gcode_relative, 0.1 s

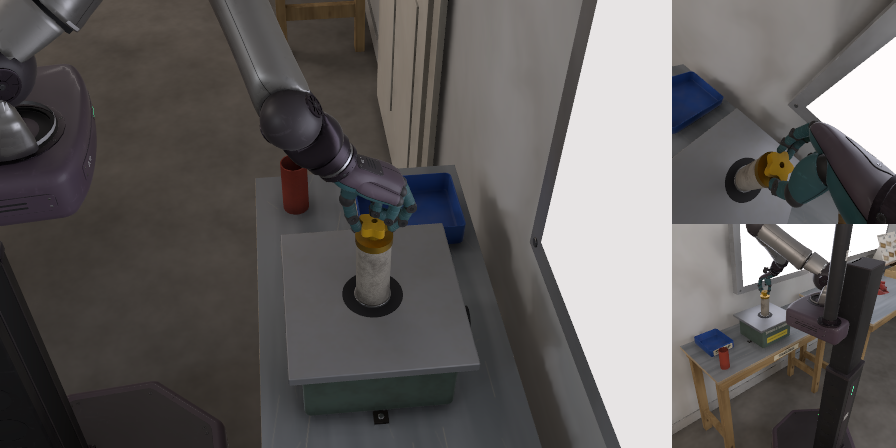R 539 -133 308, -1 -1 -100, 100 -1 -1, 36, tips 15 21 124, 24 72 125, 6 71 125, -10 42 56, -22 42 51. Camera 338 -938 1098, 13 71 -69, 98 -19 -1

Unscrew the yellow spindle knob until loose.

G91 G1 X0.2 Y-0.4 Z0.0 A-0.1 B0.4 C10.9 S20.6
